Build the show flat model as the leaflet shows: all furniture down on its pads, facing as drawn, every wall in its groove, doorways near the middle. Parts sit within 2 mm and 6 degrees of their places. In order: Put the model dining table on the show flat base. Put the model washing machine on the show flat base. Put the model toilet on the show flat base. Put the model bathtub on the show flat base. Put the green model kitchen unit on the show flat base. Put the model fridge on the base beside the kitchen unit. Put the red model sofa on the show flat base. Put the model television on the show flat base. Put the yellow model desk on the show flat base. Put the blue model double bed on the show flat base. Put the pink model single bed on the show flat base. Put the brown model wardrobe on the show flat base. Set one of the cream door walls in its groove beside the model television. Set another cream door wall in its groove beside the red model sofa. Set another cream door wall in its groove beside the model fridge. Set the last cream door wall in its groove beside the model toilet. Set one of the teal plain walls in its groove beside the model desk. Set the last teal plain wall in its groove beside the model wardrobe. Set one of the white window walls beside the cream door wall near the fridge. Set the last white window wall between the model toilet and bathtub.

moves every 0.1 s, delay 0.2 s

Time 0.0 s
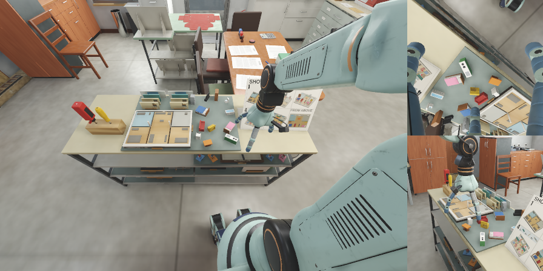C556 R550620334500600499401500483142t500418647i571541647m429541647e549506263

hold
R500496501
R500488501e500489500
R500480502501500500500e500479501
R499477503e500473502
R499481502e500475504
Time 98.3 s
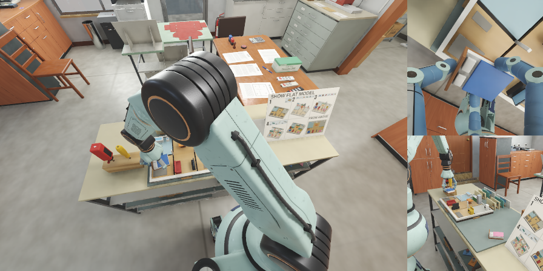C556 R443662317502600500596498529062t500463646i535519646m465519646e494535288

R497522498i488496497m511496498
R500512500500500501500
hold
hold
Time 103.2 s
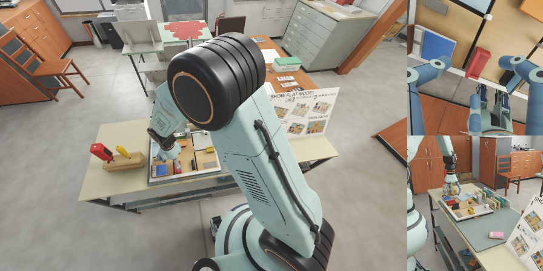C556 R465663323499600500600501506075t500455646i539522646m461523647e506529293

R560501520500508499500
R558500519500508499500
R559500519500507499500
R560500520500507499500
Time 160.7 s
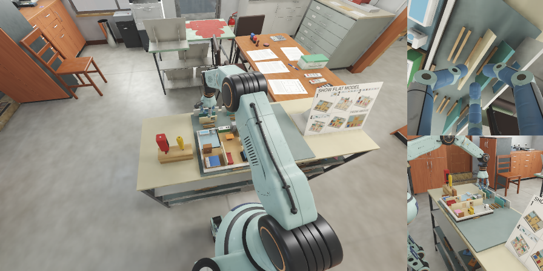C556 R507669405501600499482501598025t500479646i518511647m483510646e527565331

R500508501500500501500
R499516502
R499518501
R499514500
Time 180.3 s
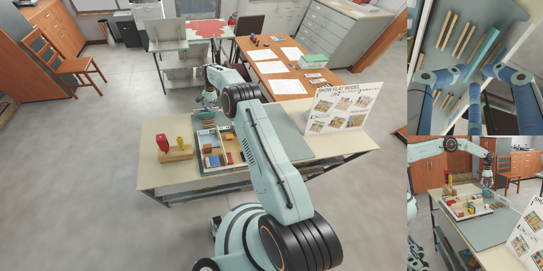C556 R508668415500600499483501599026t500479646i518510647m481510647e529576335

R501500500
hold
R500502500
R500509501
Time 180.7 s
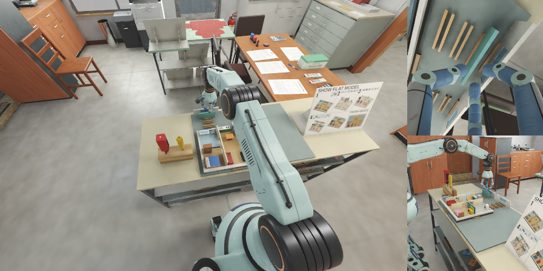C556 R508669415500600499483501599026t500479646i518510647m481510647e528578336

R501515501501499500500
R501517501
R500514500
R500508500
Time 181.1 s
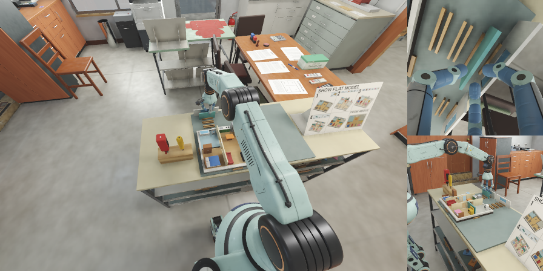C556 R508673416500600500482500598026t500479646i518510647m481510647e528580336

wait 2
Ri499499500m502500500
Rt500504501i496497500m505498500
hold
Rt500505500i495498500m505497500
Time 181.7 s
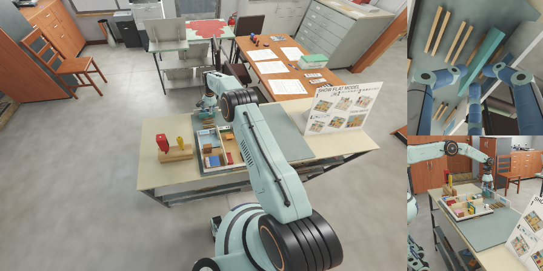C556 R508676416500600500482500598026t500479646i518510647m482510647e528583336

Rt500506500i495498500m505497500
Rt500506500i495498500m505497500
Rt500505500i495497500m505497500
Rt500501500i495497500m505497500
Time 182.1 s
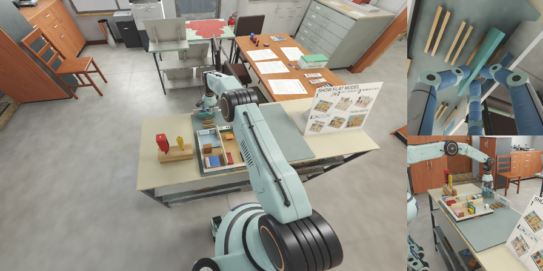C556 R508676416500600500482500598014t500484647i513508647m487508647e528582336

Rt500500499i495496499m501499499
Ri494496499
Rt500508497i494496496m507495496
Rt500516493i485490489m517489489
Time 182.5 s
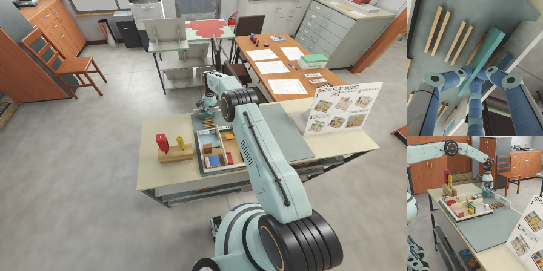C556 R508676416500600500482500598007t500486648i508506648m491506648e528582336

Rt500523487i477485480m526485481
R500495500t500523486i476484479m525484480
R500487500t500522487i476485480
R500475499
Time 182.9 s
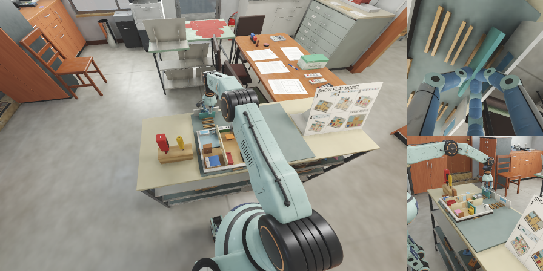C556 R508676416500600500482500598001t500488647i505505646m494505646e528583336

R500463497i477485480
R501458489
R502459478499500501500
R502466464
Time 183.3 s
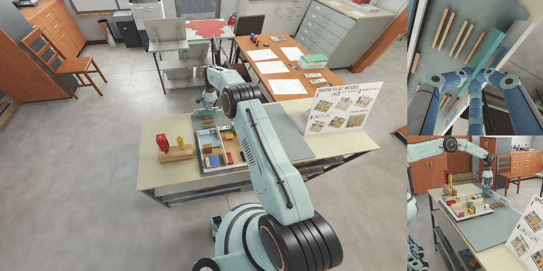C556 R508668415500600500482500598001t500488647i505504646m495504646e529575335

R503477450
R504489441498500500500
R504496436
R504500434498500500500
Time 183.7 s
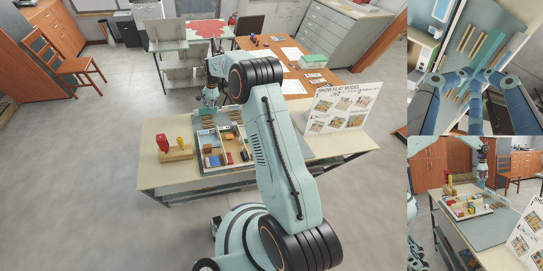C556 R509652401499600500482499598001t500488647i505504646m495504646e530550325

R504502433498501500500
R504507439497500500500
R504514443
R503523458498500500500
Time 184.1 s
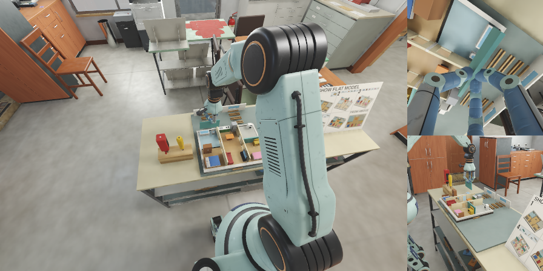C556 R511651372499600499483501598001t500488647i505504646m495504646e532530310

R501531475
R500532488
R500525497
R500516500
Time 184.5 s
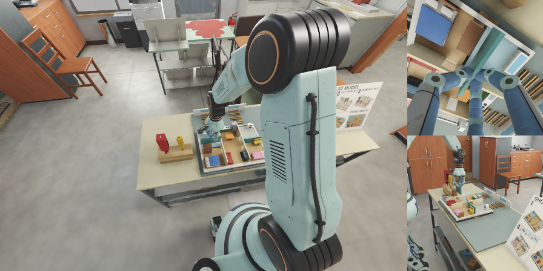C556 R512660354499600497482503598001t500488647i505504646m495504646e531527306

hold
hold
hold
R501501500500500499500
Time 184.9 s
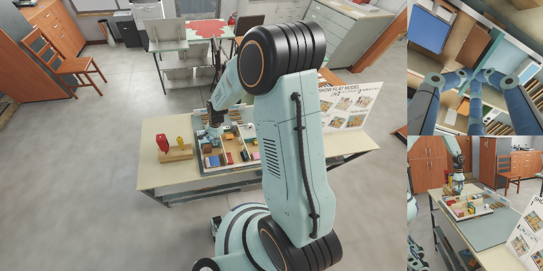C556 R512667352499600496482503598001t500488647i505504646m495504646e530531310

R503503500500500498500
R504504500500501497500
R502504500
R501504500
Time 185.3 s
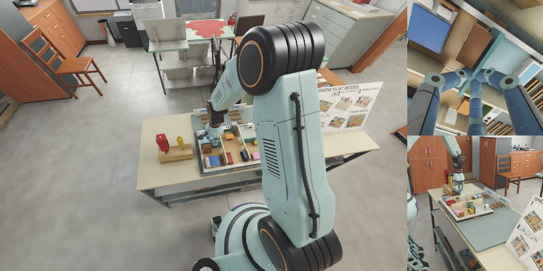C556 R513668352500600497482503598001t500488647i505504646m495504646e529531310

R500504500
R500505500
R500505501500500501500
R501505501
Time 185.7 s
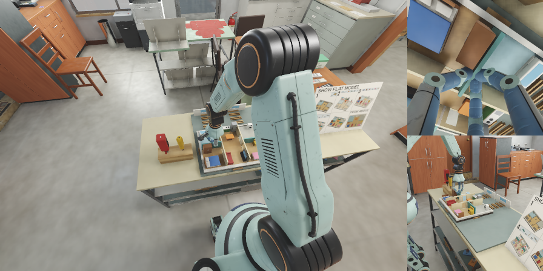C556 R513670352502600496483504599001t500488647i505504646m495504646e529533311

R501505500
R500505500
hold
hold
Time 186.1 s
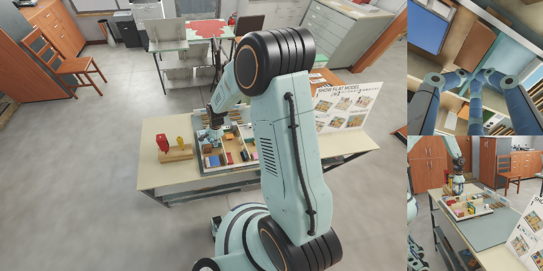C556 R514672353501600496483504599001t500488647i505504646m495504645e529534312

hold
Rt500514493i485491490m515490490
Rt500502499i497498499m503498499
Rt500498500i501501500m499501500
Rt500496500i503502500m497502500
Rt500493499i508504499m492504499
Rt500490499i510505500m490505500
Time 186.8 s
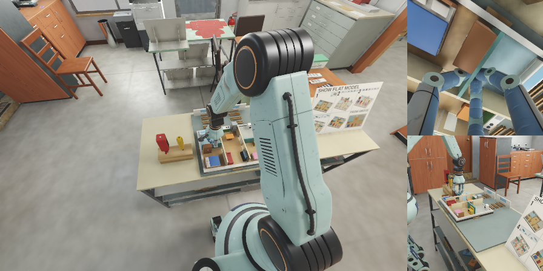C556 R514672353501600496483504599005t500486647i507505647m493506646e529534313

Rt500494500
Rt500499500i506502501m494502501
hold
hold
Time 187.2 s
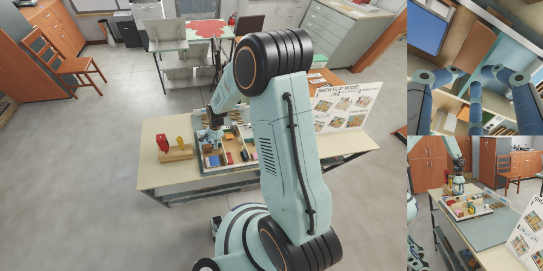C556 R514673353501600496483504599024t500477646i516510646m484510646e529534313

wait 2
R500497500
R501491501
R504485507
R510481519501500501500
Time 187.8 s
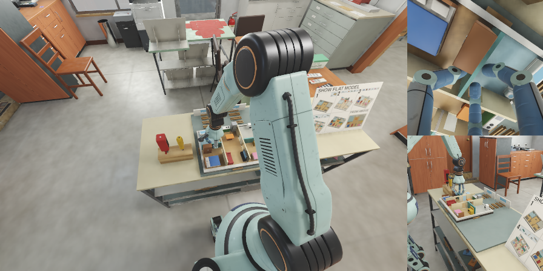C556 R514672353501600496483504599025t500479646i518510647m483510646e529534312

R516481532502499501500
R522486544503500500500
R526492552504500500500
R528496557504500500500
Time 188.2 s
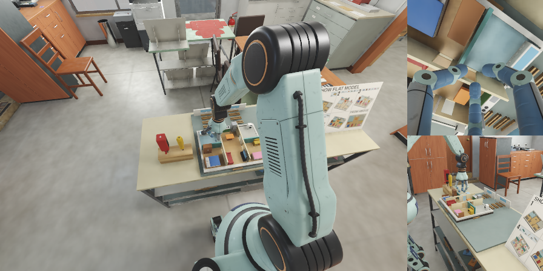C556 R518665361500600498483502598025t500479646i518510647m483510646e533532311

R528498556504500499500
R527499556505500499500
R527500556505500500500
R528501557505500500500
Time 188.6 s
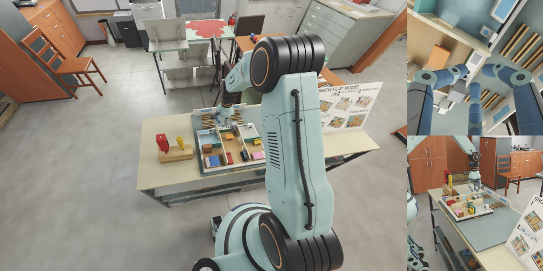C556 R529662385500600503483497598025t500479646i518510647m483510646e539539319

R528501556505500500500
R528502557505500500500
R526504554505499500500
R523507547505499500500
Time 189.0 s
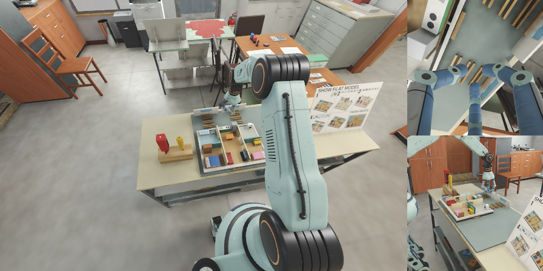C556 R541662409500600509483491598025t500479646i518510647m483510646e545553329

R518510537
R510513523
R505513512502500500500
hold
